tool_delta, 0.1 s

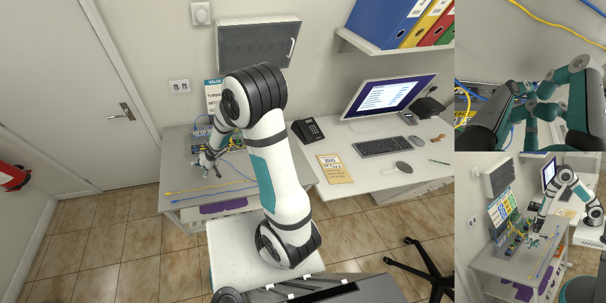R -119 785 481, -29 93 22, -87 -36 35, 14, tips 0 -3 145, 26 -8 108, 16 21 108, -6 14 146, 20 7 93. Base. Camera 1732, 0 81 59, 100 0 0

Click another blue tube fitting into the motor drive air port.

R473501499504487487499t500515488i500500500m500500500r507482489l499500501 B500500500
